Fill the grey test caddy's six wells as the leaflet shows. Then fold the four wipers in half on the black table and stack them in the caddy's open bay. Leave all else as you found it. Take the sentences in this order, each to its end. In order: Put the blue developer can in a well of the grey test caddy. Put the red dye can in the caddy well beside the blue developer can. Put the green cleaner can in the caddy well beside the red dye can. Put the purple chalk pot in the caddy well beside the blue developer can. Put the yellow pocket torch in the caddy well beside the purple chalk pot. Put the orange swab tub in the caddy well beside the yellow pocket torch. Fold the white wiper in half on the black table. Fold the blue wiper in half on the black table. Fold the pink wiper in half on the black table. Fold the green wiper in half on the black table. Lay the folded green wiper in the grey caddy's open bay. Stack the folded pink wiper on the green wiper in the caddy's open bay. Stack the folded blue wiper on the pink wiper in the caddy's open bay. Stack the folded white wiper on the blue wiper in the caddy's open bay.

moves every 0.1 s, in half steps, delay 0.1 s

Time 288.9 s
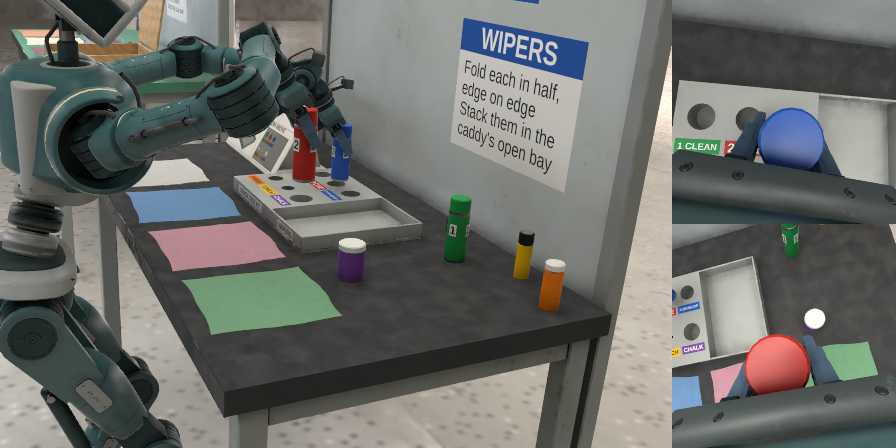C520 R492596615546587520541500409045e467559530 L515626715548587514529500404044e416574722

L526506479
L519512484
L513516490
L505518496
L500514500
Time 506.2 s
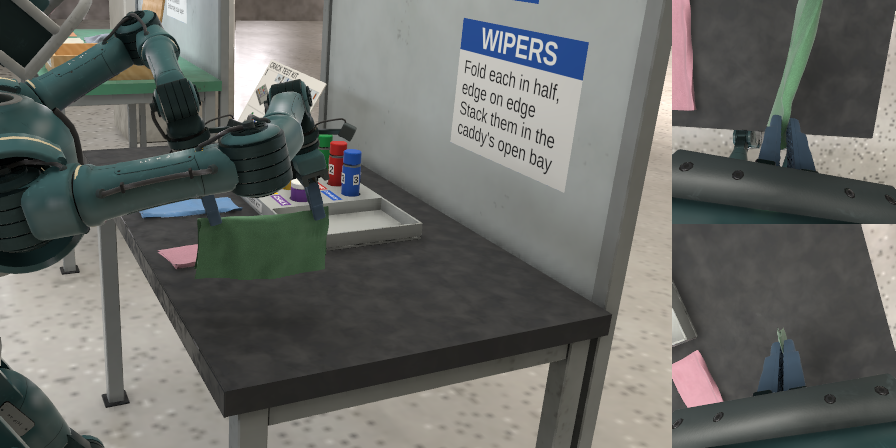C520 R498619574527596508529500404002e475570495 L453618561526596508529500404008e410550625

hold
hold
hold
hold
hold
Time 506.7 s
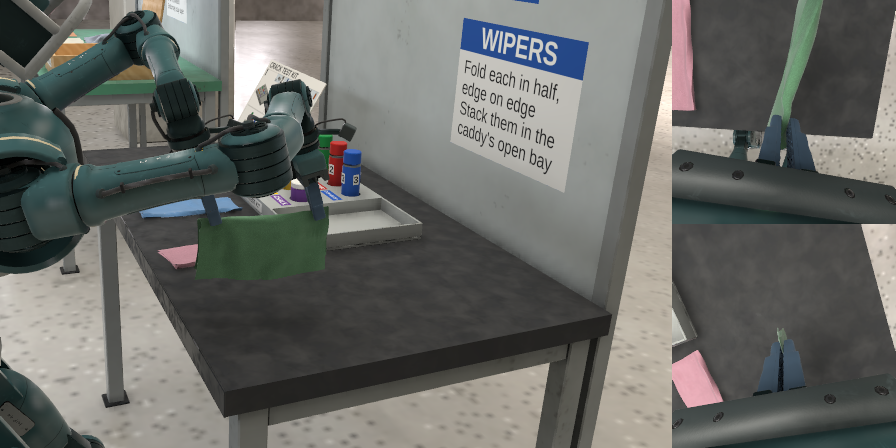C520 R498619574527596508529500404002e475570495 L453618561526596508529500404008e410550625

hold
hold
B501501500
B503505501
B506509503
B509513504
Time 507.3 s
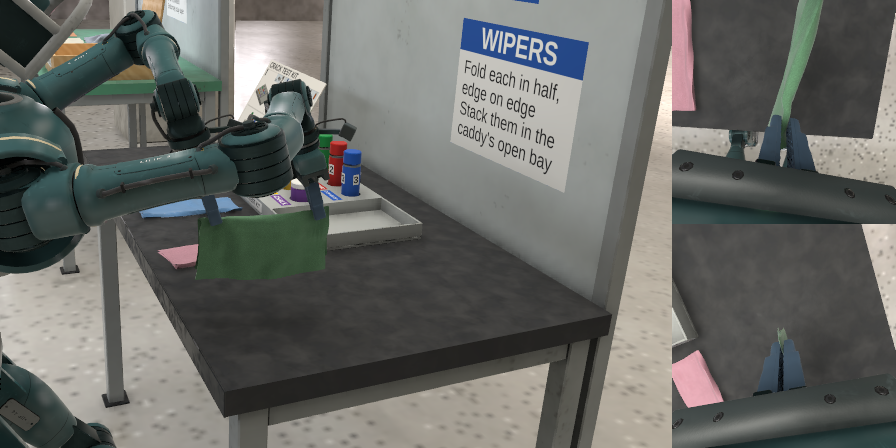C520 R498619574527596508529500404002e475570496 L453618561526596508529500404008e410550626

B513518505
B516522506
R501500502 B518525507
B519528508
B521531508
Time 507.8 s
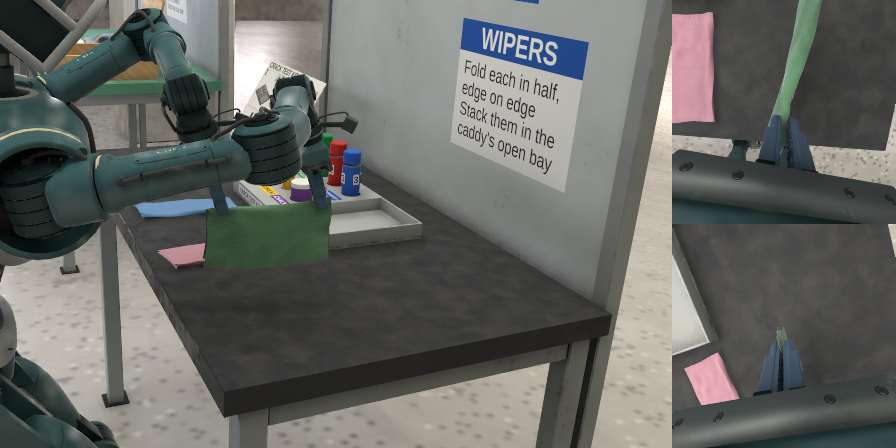C520 R499619592526596509531500405002e479570515 L455618578526596509531500405008e411550643

B523534509
B525536510
B526537511
B526537511
B527538510
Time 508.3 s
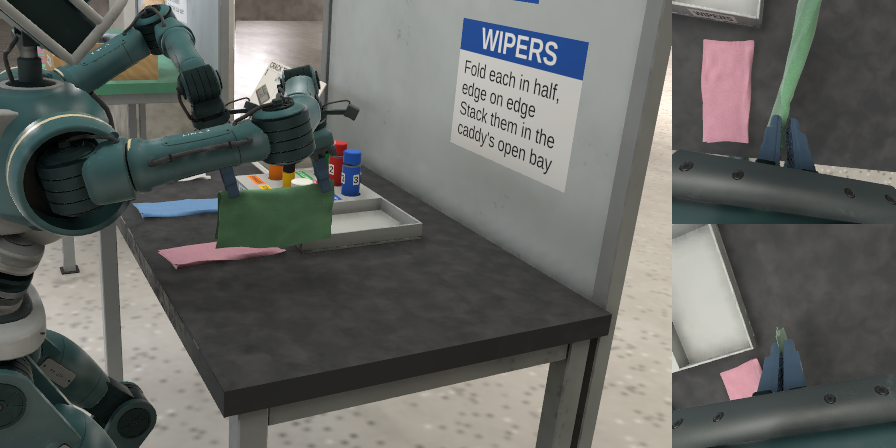C520 R501619620526596510534500406002e484570543 L457618604525596510535500406008e410550668

B527538510
B526537510
B525536510
B523534510
B522532509
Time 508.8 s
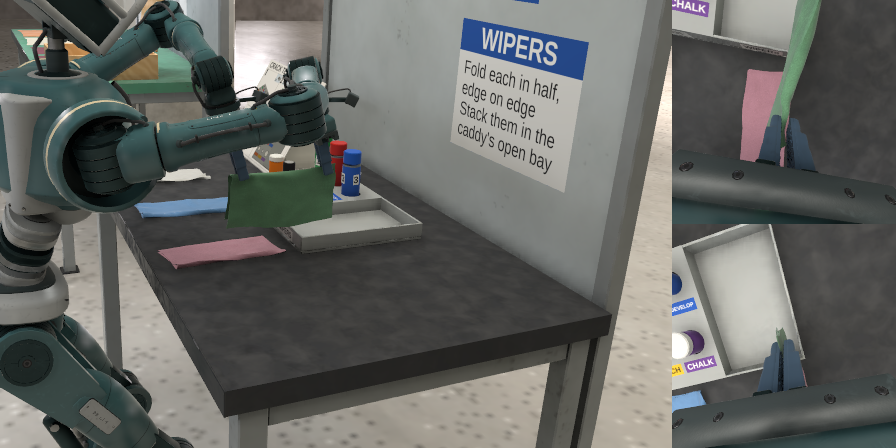C520 R502619646526596510538500407002e487570566 L458618629525596510538500407008e410550689

B520529508
B518526507
B516523507
B513519505
B510514504
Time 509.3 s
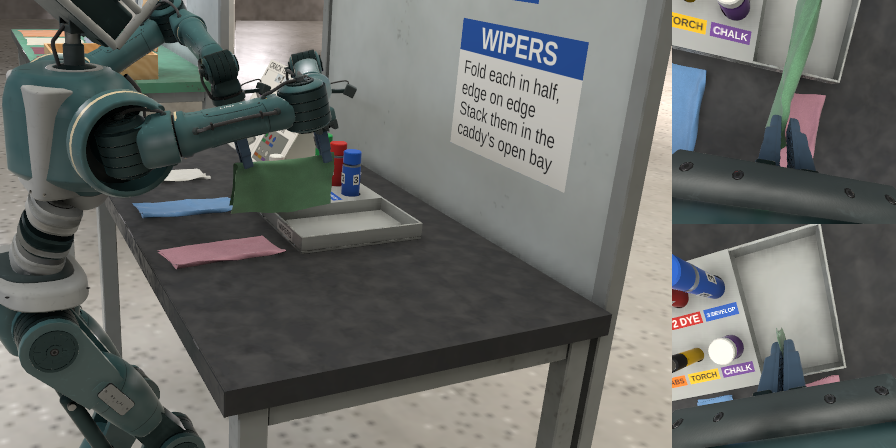C520 R501619670525596511541500409002e489570590 L458618652525596511541500409008e408550711

B507510503
B504506502
hold
hold
hold
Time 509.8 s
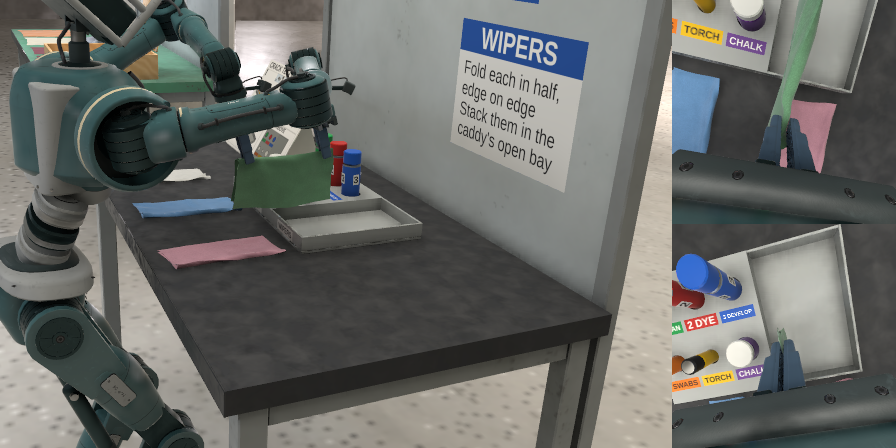C520 R501619676525596511541500409002e489570595 L458618657525596511542500409008e407550714

hold
hold
hold
hold
hold
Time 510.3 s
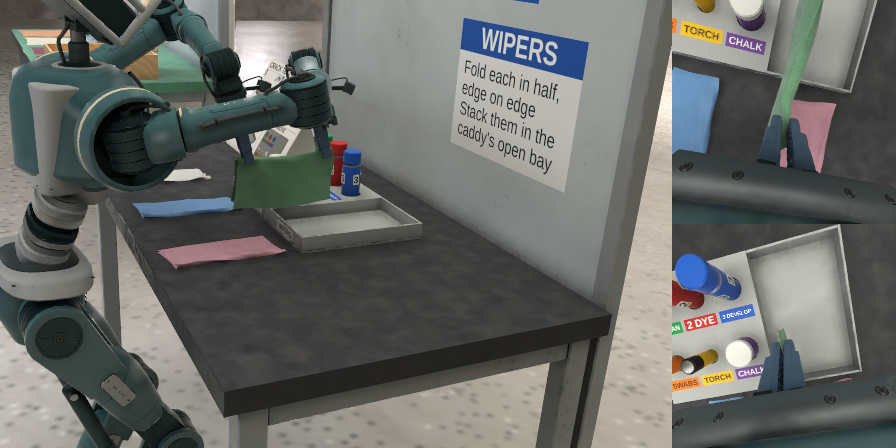C520 R501619676525596512541500409002e489570595 L458618657525596511542500409008e407550714

hold
hold
hold
hold
hold
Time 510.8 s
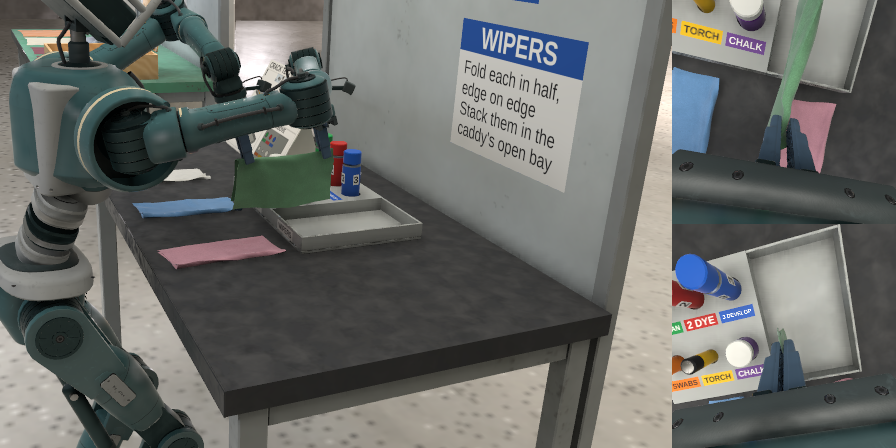C520 R501619676525596512541500409002e489570595 L458618657525596511542500409008e407550714

hold
R506500504 L506500504
R515502509 L515502509
R524504516 L524502516
R532504521 L532502521
R538502525 L538504525
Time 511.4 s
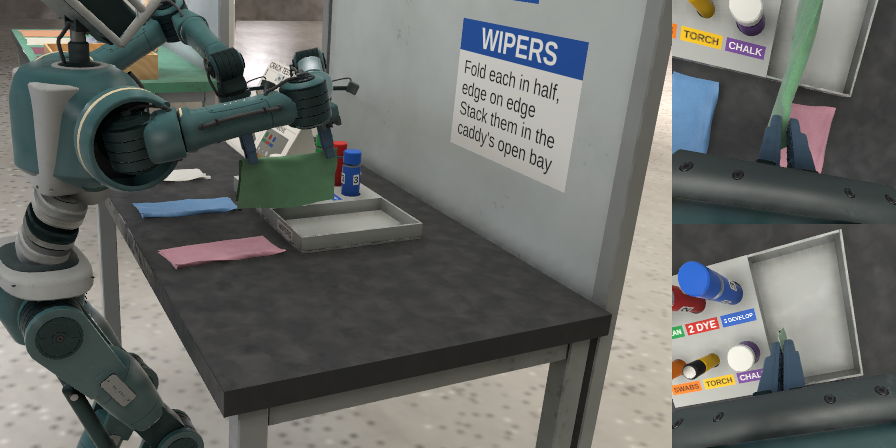C520 R505620678525596511541500409002e488571598 L462619659525596512542500409008e408552715

R541504527 L541504527
R542504528 L541504527
R542504528 L541504527
R541504527 L544504528
R541504527 L544504528
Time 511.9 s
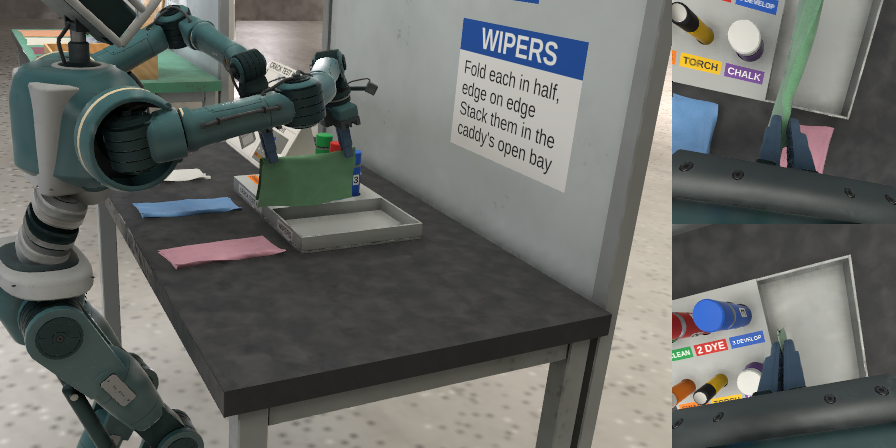C520 R516621685525596511541500409002e485573607 L473620667525596511542500409008e410556716

R544506528 L541506527
R541508527500498500500 L540508525
R535514522 L536514520
R531520518502500499500 L530520516
R523520510 L522520511
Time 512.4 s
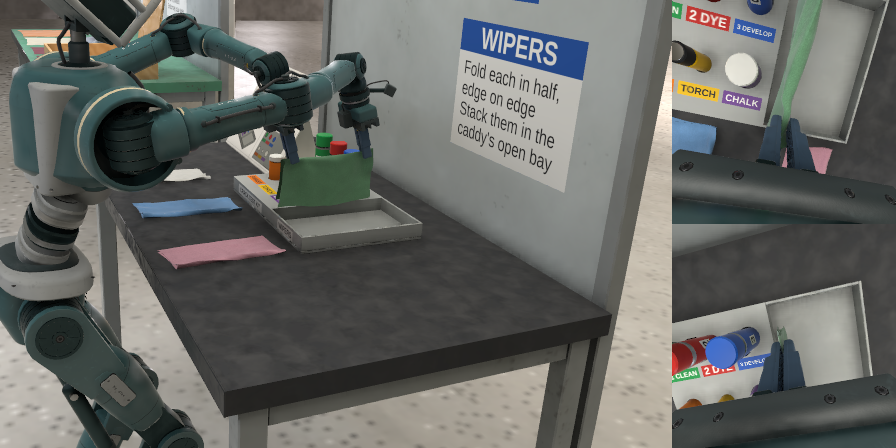C520 R526623692525596511542500409002e479577620 L484622673525596511542500409008e413561715

R515514505 L516514507
R506506504
R503502501
hold
L500500500
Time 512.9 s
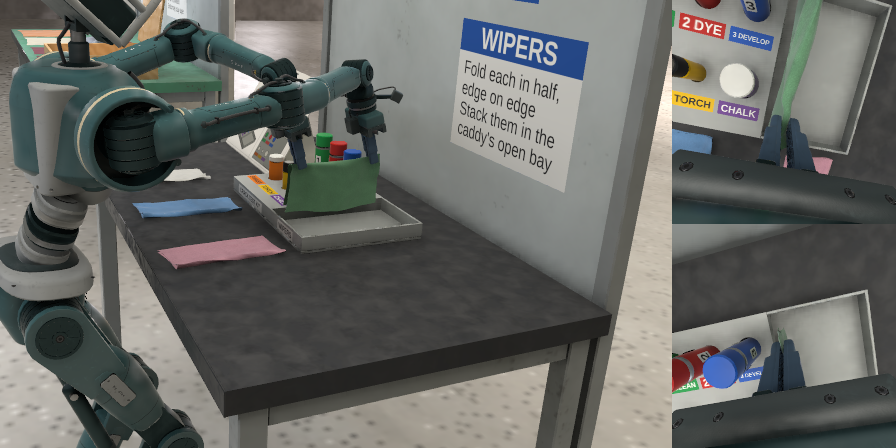C520 R529626693525596512542500409002e477578622 L486625674525596512541500409008e414562714

hold
hold
hold
hold
R500504500 L500504500
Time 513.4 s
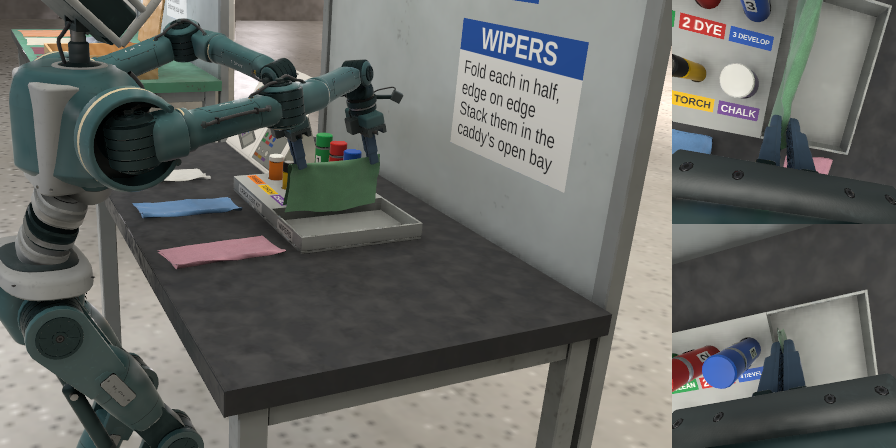C520 R529626693525596512542500409002e477578622 L487625674525596512541500409008e414562714

R502510499 L501510497
R503518497 L502518495
R502524495 L502524495
R503528492 L504528494e508506493
R505528491 L505530491
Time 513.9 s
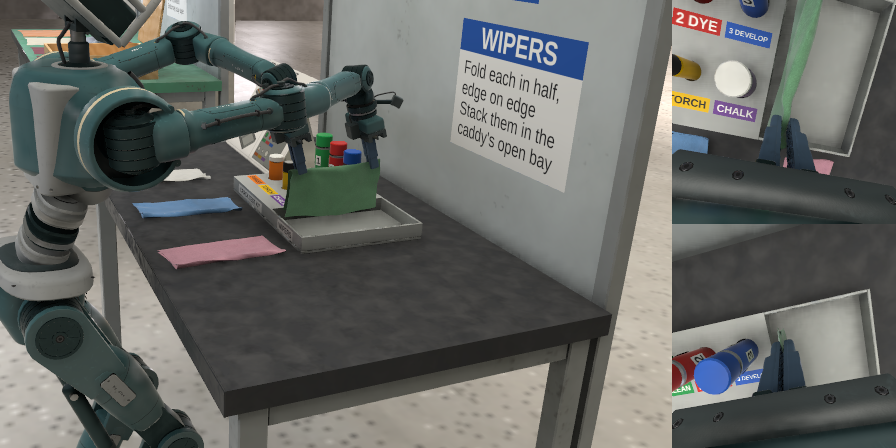C520 R530630692525596512542500409002e479581620 L487629673525596511542500409008e416564713

R506528489 L506528487
R507528484 L507528484
R508526482 L508526484
R510524481 L510524481
R510522481 L509522479
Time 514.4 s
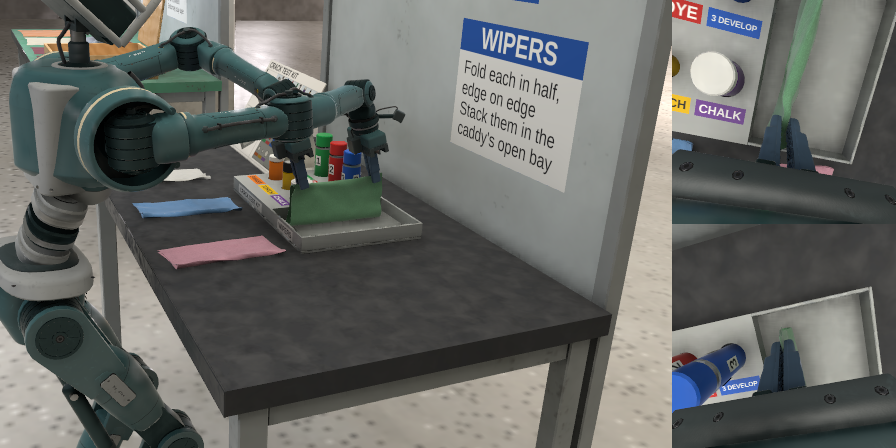C520 R531638688525596512542500409002e483584615 L489637670525596512542500409008e419567710

R510522481 L509522479
R511522478 L510522481
R511522478 L509524479
R509524479 L509524479
R510524481 L511522478
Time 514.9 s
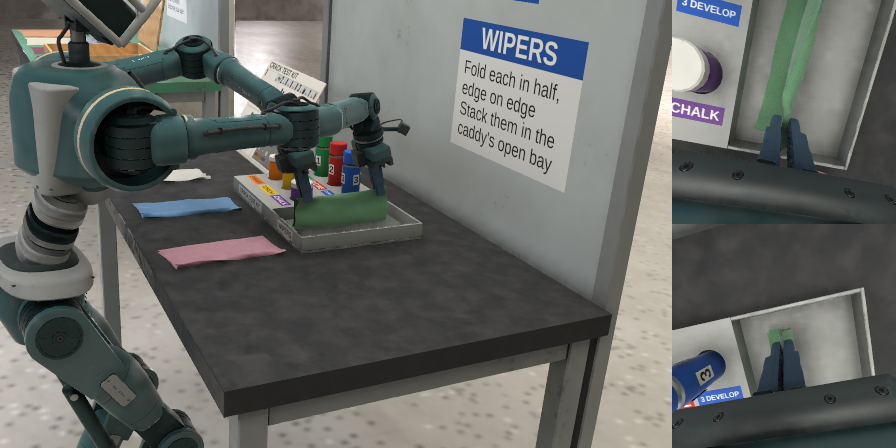C520 R534644683525596512542500409002e486587609 L491643664525596511542500409008e423571705

R510524481 L510522481
R510524481 L510524481
R510524481 L510524481
R510524481 L508524482
R508524482 L508526482
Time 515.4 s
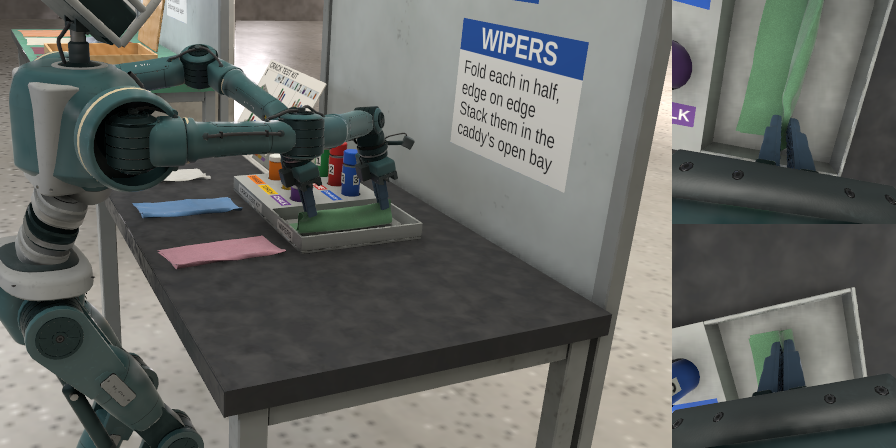C520 R536651677525596512542500409002e488590605 L494650658525596511541500409008e426576700

R510524481 L510524481
R510520481 L510520481
R510516481 L509516479
R507510484 L507510484
R504508490 L504508490
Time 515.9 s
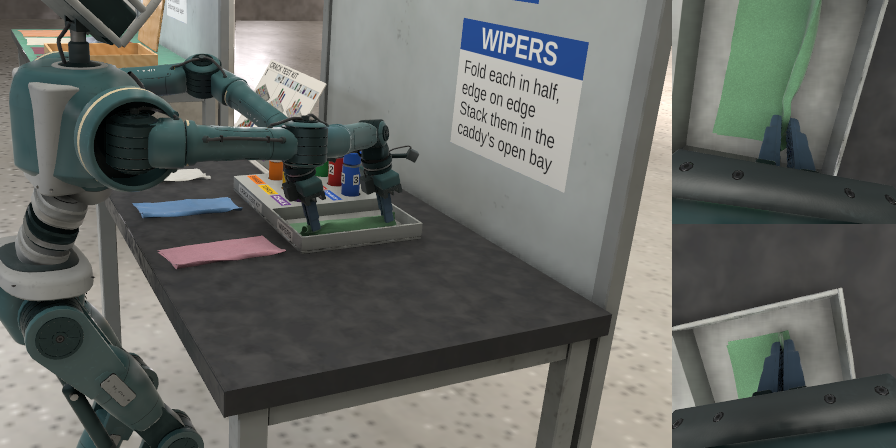C520 R539656673525596512542500409002e489592601 L496655654525596512542500409008e428579695

hold
L501502497
hold
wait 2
R500500500500500500540 L500500500500500500540
R500500500500500500540 L500500500500500500540
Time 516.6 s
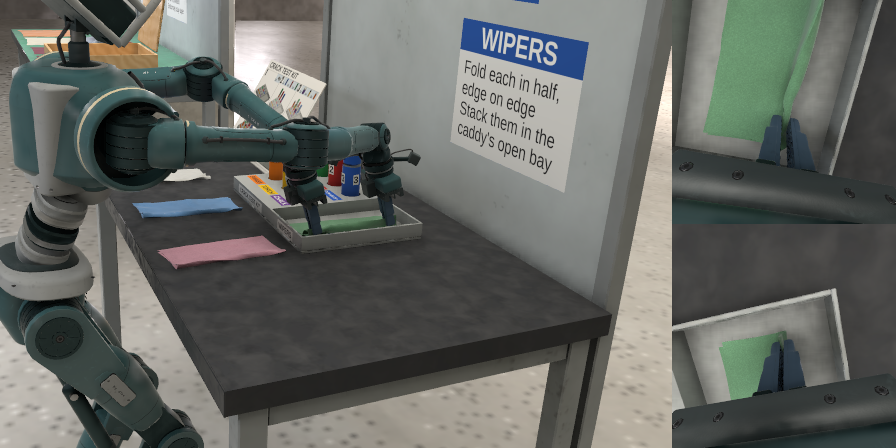C520 R539657671525596512542500409002e489592600 L497656652525596512542500409008e429580694

R500500500500500500540 L500500500500500500540
R500500500500500500538 L500500500500500500532
hold
hold
hold
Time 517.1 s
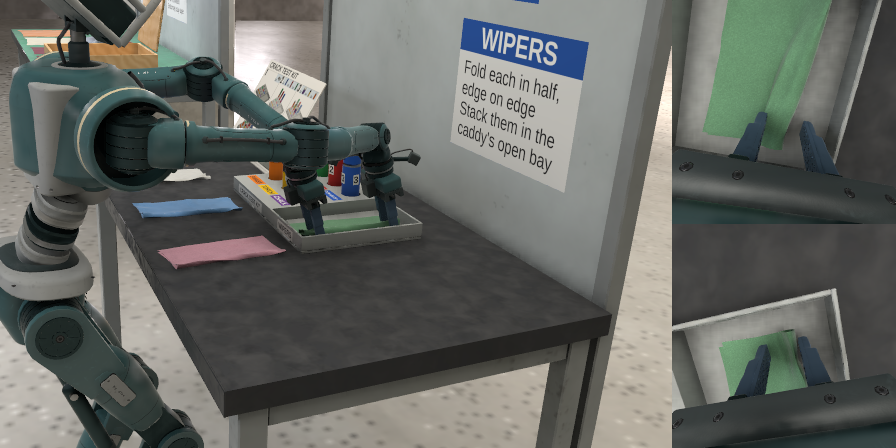C520 R539657671525596512542500409044e489592600 L497656652525596512541500409050e429580694

hold
hold
hold
R500492500 L500490500
R500480500 L500480500
R499464498 L500466500
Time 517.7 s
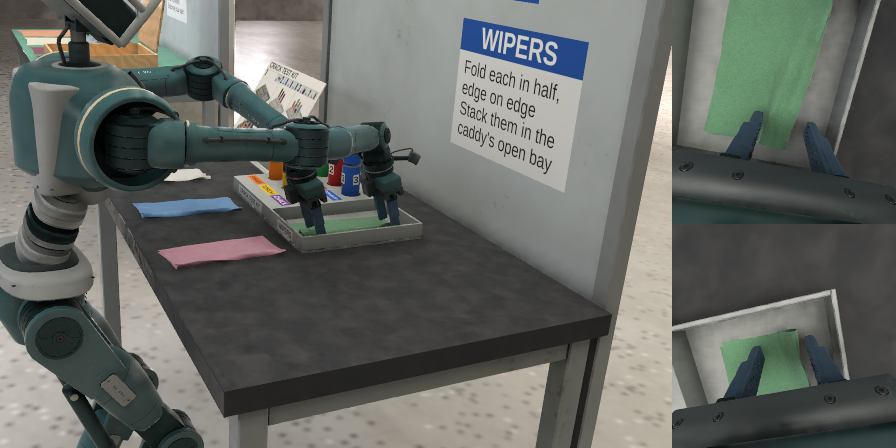C520 R539656671525596512542500409051e489592600 L497654652525596511542500409050e429580694

R497456499 L497456499
R492454497 L493452499
R485456495 L485456495
R472466490 L473466492
R462476485 L462476485
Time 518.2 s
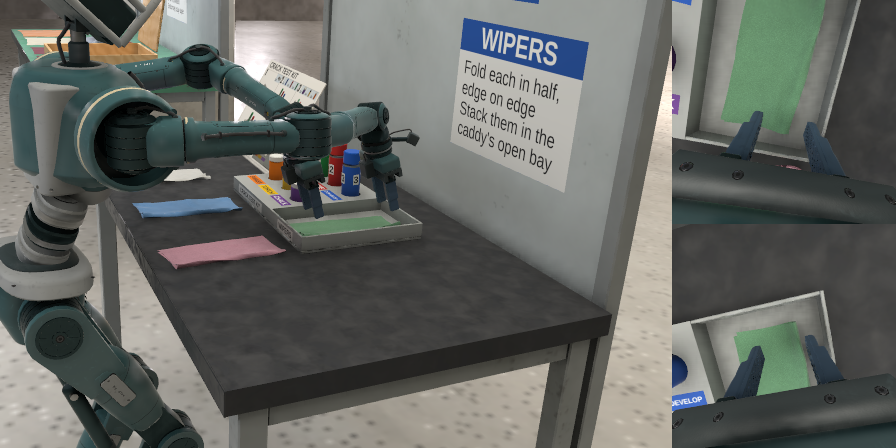C520 R536643670525596512542500409051e491585596 L493642651525596511541500409050e427572696

R453486480 L451486481
R449490480 L447490481
R446492479 L444492479500500500500
R444492479 L447492481
R444492479498500501500 L446494479e491476504
